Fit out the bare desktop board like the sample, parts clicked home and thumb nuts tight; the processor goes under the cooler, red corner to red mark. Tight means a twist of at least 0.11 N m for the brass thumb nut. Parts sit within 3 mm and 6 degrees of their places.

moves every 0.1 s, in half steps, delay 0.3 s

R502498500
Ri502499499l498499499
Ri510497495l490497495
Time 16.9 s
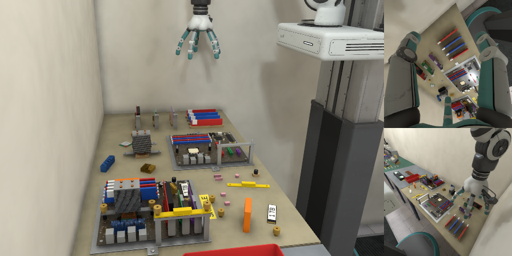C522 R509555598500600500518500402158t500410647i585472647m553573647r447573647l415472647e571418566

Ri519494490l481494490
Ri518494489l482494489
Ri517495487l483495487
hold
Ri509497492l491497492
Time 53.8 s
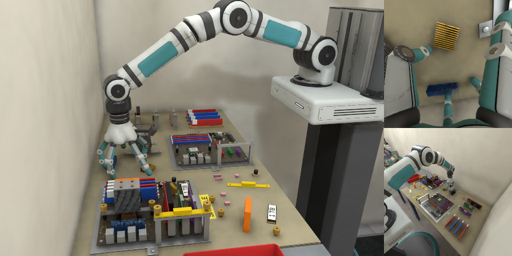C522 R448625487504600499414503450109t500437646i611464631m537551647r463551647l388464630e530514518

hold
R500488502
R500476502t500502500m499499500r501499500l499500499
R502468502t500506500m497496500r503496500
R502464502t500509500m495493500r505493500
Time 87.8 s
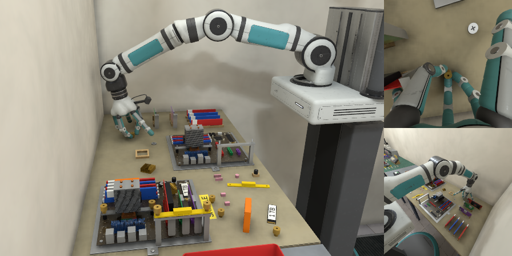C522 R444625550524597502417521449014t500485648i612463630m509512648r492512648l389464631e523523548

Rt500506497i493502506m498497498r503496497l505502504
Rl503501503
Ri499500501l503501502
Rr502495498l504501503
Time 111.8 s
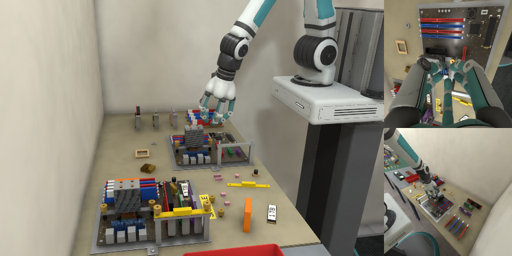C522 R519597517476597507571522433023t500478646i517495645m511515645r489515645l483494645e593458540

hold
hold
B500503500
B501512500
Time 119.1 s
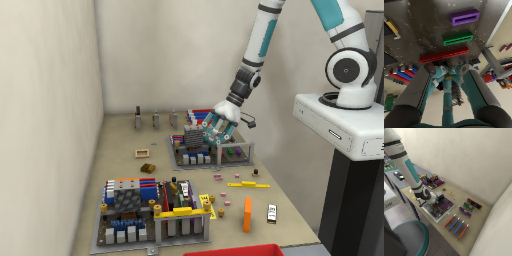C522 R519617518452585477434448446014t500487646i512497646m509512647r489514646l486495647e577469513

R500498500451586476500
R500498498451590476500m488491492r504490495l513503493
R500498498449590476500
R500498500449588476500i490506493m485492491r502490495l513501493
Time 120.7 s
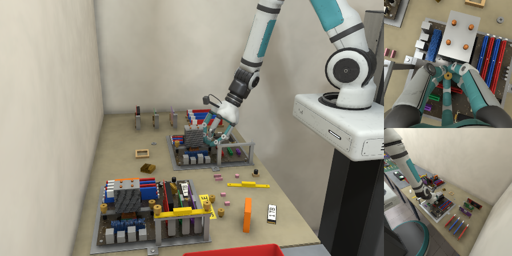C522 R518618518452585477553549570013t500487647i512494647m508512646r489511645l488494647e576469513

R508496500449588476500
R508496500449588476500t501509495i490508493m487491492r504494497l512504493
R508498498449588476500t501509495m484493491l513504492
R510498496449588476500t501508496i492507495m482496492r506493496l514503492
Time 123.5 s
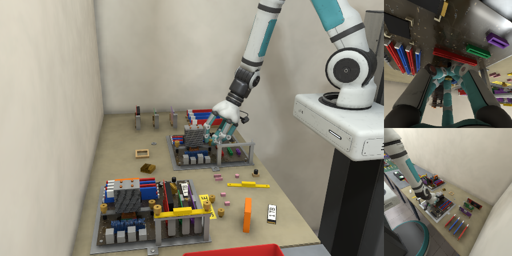C522 R519618519454586479471463412012t500491644i509497644m511506646r487516647l488497646e577468512

Ri499504497m485497495r508489492l508506495
R500498498500498502500t500499500i503502499m490499498r504495497l504502498
R498496494498496504500t500498500i506500501m494500500r500501500l501500500
R498496494498496504500t500498499i506500500m494501499l500500499
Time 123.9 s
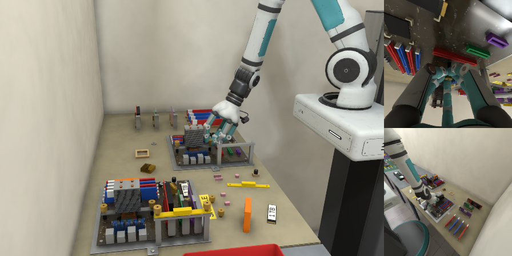C522 R519618519454586479471463412013t500490644i509497643m511506646r486516647l487496646e577468512

R498498496t500498499i505501500m493502499r500501500l500502499
Ri505501500m493502499r499501500l499502499
R498498498500500502500t500498500i505501500m494503499r498502500l498502499
Rt500494501i507500501m497509499r497505500l494501499
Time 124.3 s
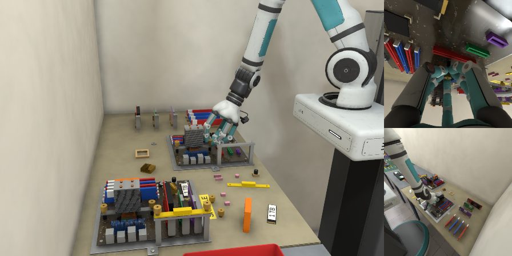C522 R519617518453585477474462411016t500487644i515495643m511506647r486517647l486494647e577468513

Rt500493502i507499502m497512499r498504500l493501500
Rt500494502m499513499r498505501l494500500
R498500500i502499502m501507500r497505501l498499500
Ri500499501m502501501r496506501l500499500
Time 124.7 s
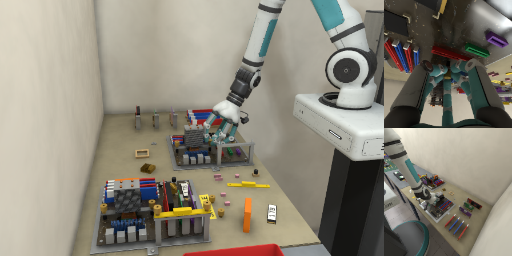C522 R519617518452585477474461412022t500482645i523495644m508513646r486518646l481494646e577468513

Ri498499501
Rr495506502
R498498500502498500500m501499500r494506503
R502494500518468507500i498500500l501500500
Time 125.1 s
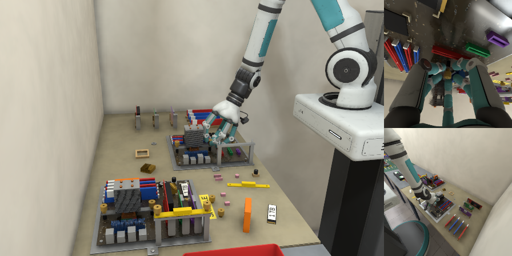C522 R519618518452585477474461411028t500479646i524493646m510519646r487519645l479493646e577469513

R506486502539430519500m501499500r493506503
R508486504549410524500m501500500r495505502
R506490504553408526500i499500500m501500500r501499500
R504494502551410526500m501500500r504495499
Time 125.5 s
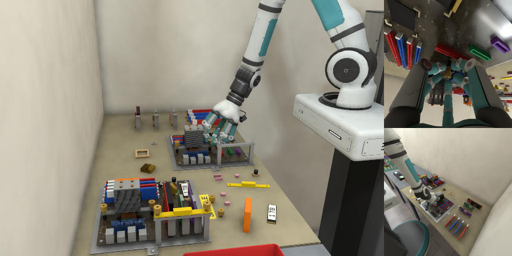C522 R519616518452585477501474403032t500479646i522493646m511518647r482524647l479493646e578468512

R504496500551410524500
R502498500551410524500i499500500m501500500r503495499
R502500498549412524500r503497499
R500500500549412524500r502497500
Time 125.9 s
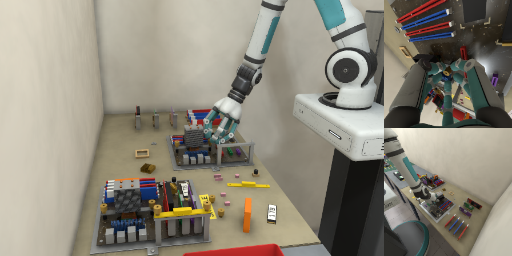C522 R520615519452585477565516426030t500479646i522493646m512517647r484522647l480493646e580467512

R500498500549412524500r502498500
R502498500549412524500
R502498500551410526500
R502500500551410526500
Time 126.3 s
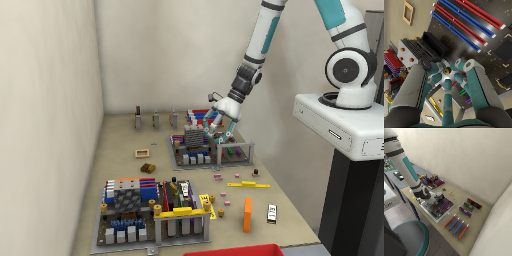C522 R520615519453585477588547493027t500479646i521493646m512517647r487518647l480493646e580467511

R502500500549412524500
R500498500549412524500
R500498500549412524500
R502500500549412524500
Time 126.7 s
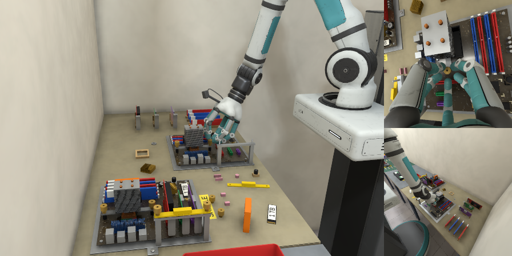C522 R520615519452585477557550565027t500479646i521493646m512517647r487518647l480493646e580467512

R502500500551412524500
R500498500551412524500
R500498500549410524500
R502498500549410524500
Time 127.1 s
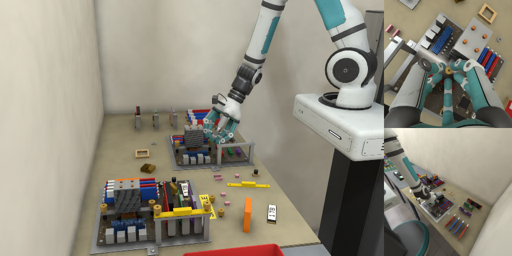C522 R520615519452585477492522597027t500479646i521493646m512517647r487518647l480493646e580467512

R502500500549412524500
R500500500549412524500
R500500500549412524500
R500500500549414524500
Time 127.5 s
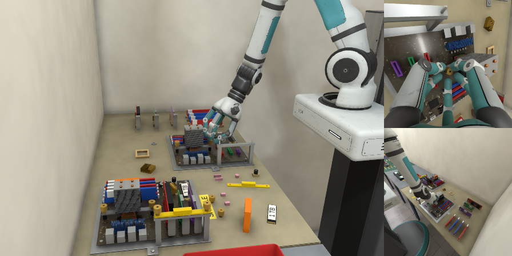C522 R520615519453585477431481570027t500479646i521493646m512517647r487518647l480493646e580467512

R498504498549414524500
R496508496547416524500
R494510496547418522500
R494510498543426520500t500501500i498501500m499498500r501498500l501500500
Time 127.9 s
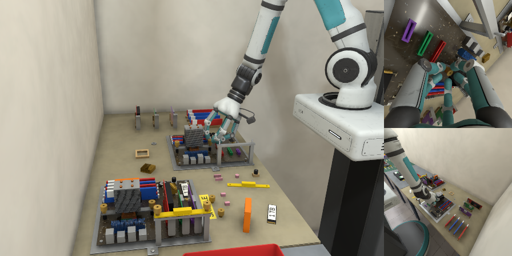C522 R520615519452585477413451502027t500479646i521493646m512517647r487518647l480493646e579467512

R498506498525456513500t500504500i496502500m497496500r503497500l504501500
Ri496502500r500503501
R500500498t500504500i495501500m497496500l504501500
Rt500504500i495501500m500499500l504502500
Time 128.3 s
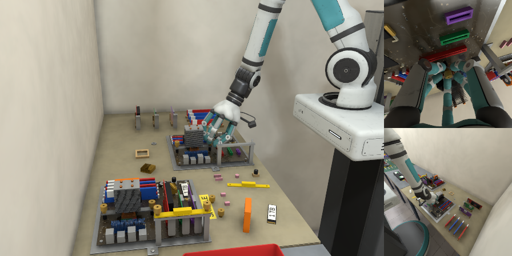C522 R519617518452585477433448447022t500480646i519494647m511516647r488514646l481494646e577468513

Rt500504500i495501500l504502500
Rt500504500i495502500r500503501l505502500
Rt500499500i495502500l505501500
Rt500502498i496501497m496495497r503498498l504501497
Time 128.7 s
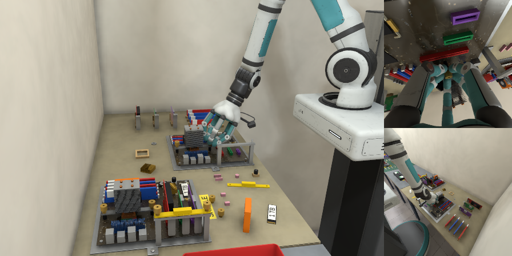C522 R519617518452585477434448446018t500485646i514495647m510514647r488514646l485495647e577469513

Rt500506496i492502494m493491494r506494496l508502494
Rt500509496i488504492m491489493r508492495l512504492
Rt500508496m492490494r508493495
hold
hold
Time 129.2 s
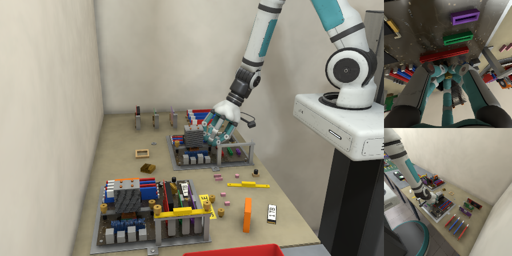C522 R519617518452585477434448446016t500486646i512496646m510513646r488513645l487496646e577469513

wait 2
R500500500496508498500
R500500500478540489500
R500498500459574480500
R500498500451588476500i490504494m491491493l511501494
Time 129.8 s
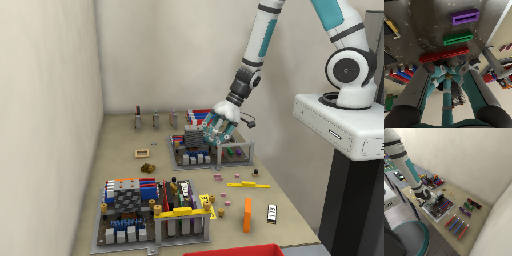C522 R519617518452585477433448447015t500486646i512496646m510512646r488513645l487496646e577469513

R500498500449588476500m489491492r506492495
R500498500449588476500
R500498500449588476500i490507493m486492491r503493496l510498495
R500498500449588478500i490508493r501494497l510496496
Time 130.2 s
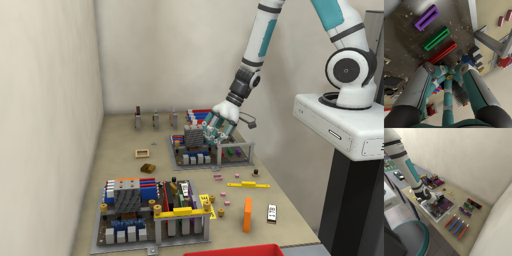C522 R519618518453585477412453506014t500487645i512494646m512511647r491513645l487498645e577469513

R500500500449590478500t500505497i492509494m487494493r500495499l509495497
R502498500449590476500t500504498i494509495m489495494r498498500l507495498
R502498500449588476500
R502498500449588476500i492509494m492494495l508498497
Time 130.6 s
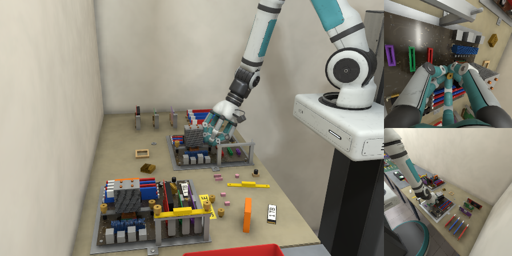C522 R519618518452585477435483574013t500487645i512493647m511512647r492511643l487497645e576469513

R502498502449590476500t500506497i490509493m494493495
R502498502449590476500i488508492m495492495l508501496
R502498502449588476500t500508495i487508491m495492495r503499499l509502495
R502498500449588476500t500509495i486508491m496491496r504498499l509503495
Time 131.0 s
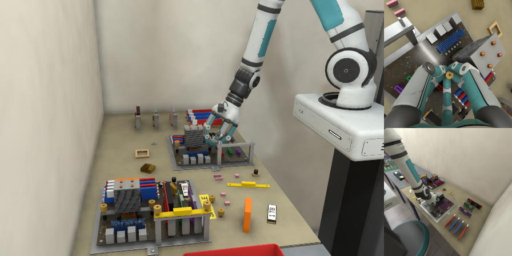C522 R519618518453585477497525597013t500486646i514495648m507513645r489510643l488494646e576469513

R504498500451588476500
R504500500451588476500i487507492m497492497l509504495
R502500500449590478500i489507493m498493497r502498499l508503495
R502500500449590478500t500511494i488507493m497493497l510503495
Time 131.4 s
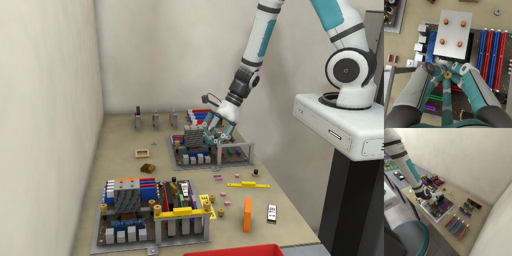C522 R518617518453585477561551561013t500484647i513495647m507511644r489510644l488493646e577468512

R504500500449588476500t500511493i490508493r502496498l512501493
R504500498449588476500
R502500498449588476500
R502500498449588476500i493509495m496495498r502495497l514499493
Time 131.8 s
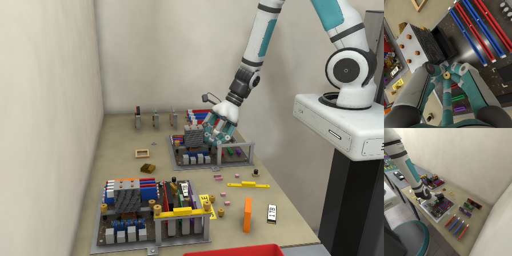C522 R518617518452585477588546488013t500485647i511493646m509510644r489511645l485495647e577468513

R502500498449590476500
R502500498449590476500i494509496m495494497r503493496l515499492
R500502496449588478500t500508496i494507496m495493496r504492495l516501491
R500502496449588478500t500507497i494506497r505491494l517504490
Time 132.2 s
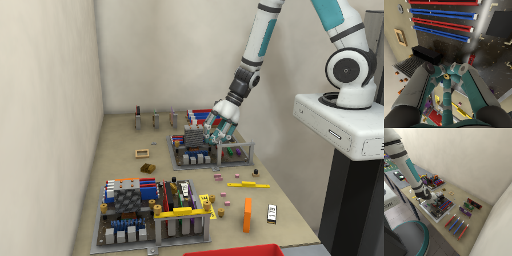C522 R519617518453585477562513422013t500487645i510495645m508511645r488512646l484495648e577468512

R500502496449588476500
R498502496459568482500t500505498i494503497m495493495r506489493l514505491
R496502496482532493500
R496504496496508498500t500504498i493501496m493493495r507491495l512505493
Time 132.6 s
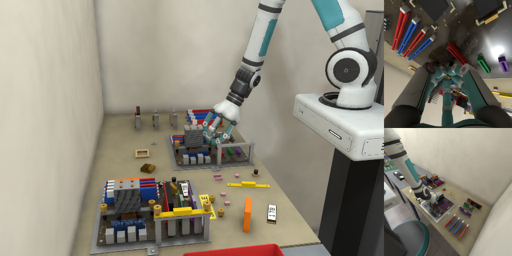C522 R519617519452585477497473404012t500490644i510498644m508511645r487513646l486493647e577468513

hold
Ri493500497r506493496l511505494
R500500500500500500500l512506493
hold
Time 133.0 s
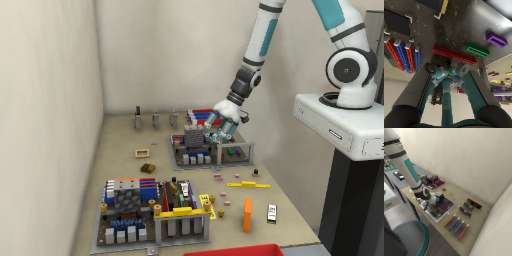C522 R519617519452585477474462412011t500490644i511498645m509510646r488511645l487494646e577468512

Ri493499496m492494494r507492495l514506491
Rt500502499i496498498m494496496r504496497l510505493
R500500500500500500500
Rr505495497l510506494
Rt500502499m493495496l511506493
hold
R500500500500500500500
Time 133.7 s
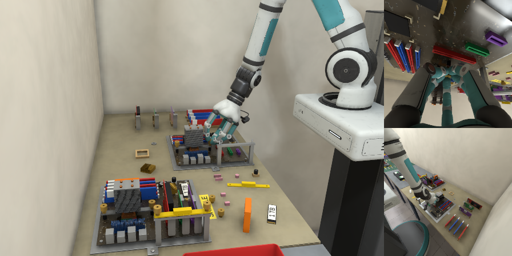C522 R519617519452585478473461412011t500489644i511497645m509511646r488511644l487495646e578468512

Ri495498498l511507493
Rt500501499
Rm493495495
Ri496499498m494496496r505496497l509505494
R498502498500498500500t500501500i498500500m498499499r502499499l504502498
R496504496500496500500t500500501i501500500m500501500r500501500l499500500
R496504496t500499500m500501500r499501500
Rm500501500l499500500
Rt500499500i501499500m501501500r499502501l499500500
Rt500497500i503499500m502502500r498503501l497500500
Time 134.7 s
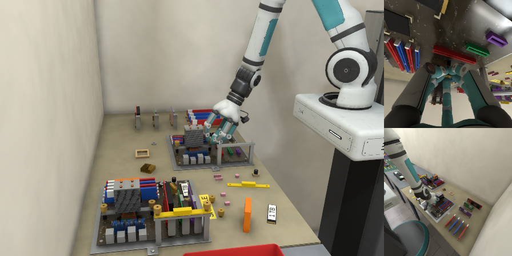C522 R519617519452585477474461411013t500489644i512497646m510512646r488511644l485494647e577468513

Rt500495500i505498500m503503500r497505501l496499499
Rt500495500i505498500m502503500r497505501l497499500
Ri503499500
Rt500500501i501500500r497504501
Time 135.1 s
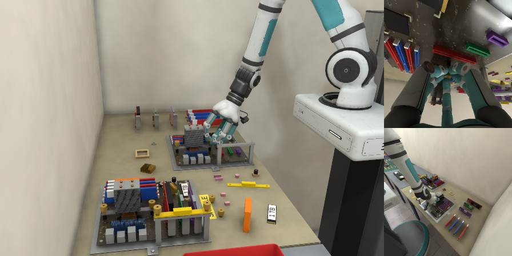C522 R519617518452585477474461411019t500485644i515496645m511514646r486514644l483494646e577468513

Rt500501500i499500500
Rr497504502
hold
R500498500502496502500r496503502
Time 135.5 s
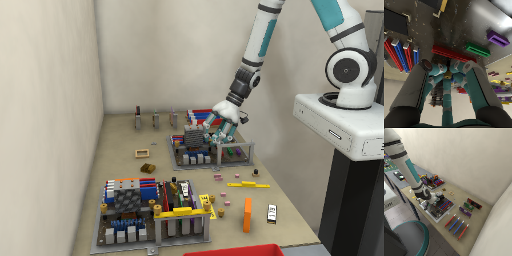C522 R519617518452585477474461412022t500483645i517495645m512516646r486515644l481493647e577469513

R504494500520464509500r496503502
R506488502541428518500
R508486504551412524500i501500501r499501501l499500500
R508488504553408526500t500497501i503499501m500501500r502500500
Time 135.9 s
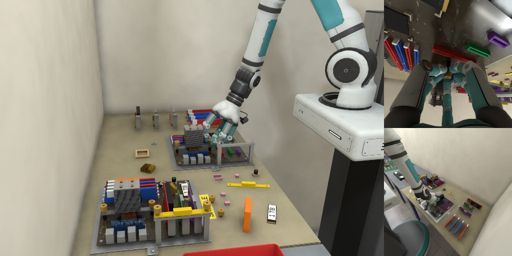C522 R519617518452585477486466407024t500484644i517495645m512516646r484517645l481493647e577468513

R504494502551408526500t500496502i503498501r503500500l499500500
R502498500549410524500r503500500l499500500
R502498500549412524500t500498501r503499500
R500498500551412524500i501500500
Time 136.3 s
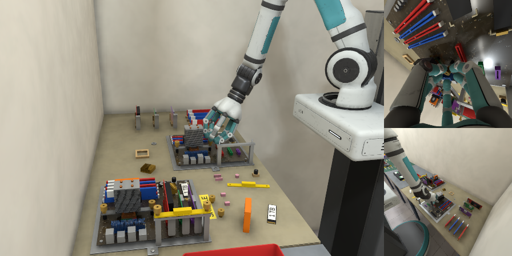C522 R520615519452585477554507416026t500481645i519494646m512517646r485518646l481493647e580467512

R500500500551412524500i501500500
R502500500549410524500
R502498500549410524500
R502498500549412526500
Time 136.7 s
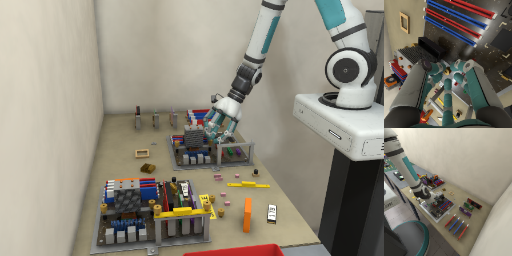C522 R520615519453585477587542476026t500479646i520494646m512517646r487518646l480493647e580467511

R502500500549412526500t500499501r500500501
R500500500549412524500
R500498500551412524500
R502498500551412524500
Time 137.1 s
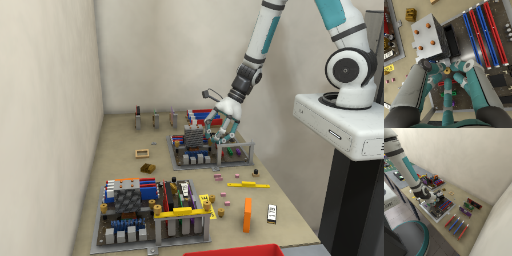C522 R520615519452585477568552551026t500479646i520493647m512517646r487517646l480493647e580467512

R502500500549412524500
R500500500549410524500
R500498500549410524500
R502498500549412524500
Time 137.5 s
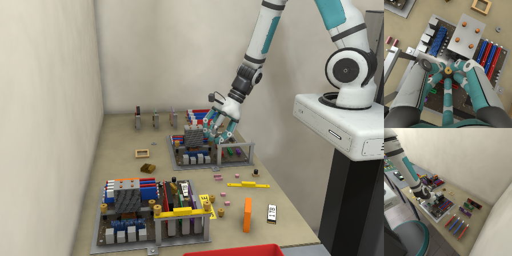C522 R520615519452585477508530595027t500478647i520493647m512517646r487518647l480493647e580467512

R502498500551412524500
R502500500551412524500
R500500500549412524500
R500500500549412524500
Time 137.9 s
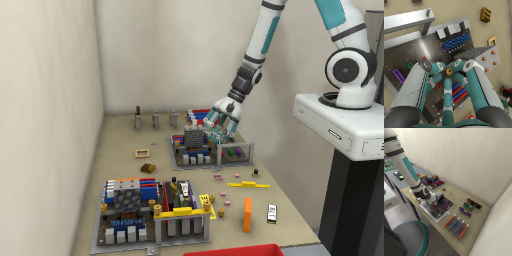C522 R520615519453585477442490581027t500478647i520493647m512517646r487518647l480493647e580467511

R500502498549412524500
R498504498549414524500
R496508498547416524500
R494510496545418522500
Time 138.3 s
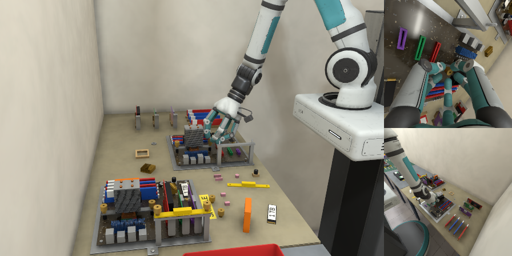C522 R520615519452585477412456518027t500478647i520493647m512517646r487518647l480493647e579467512

R494510496541430518500t500503500i498501500m499499501r502497500l502501500
R498504498522460511500t500506500i495501500m498497501r503496500l505502500
Rt500506500m497496500r500502501
R500500500t500506500i495501500m496495500l505502500
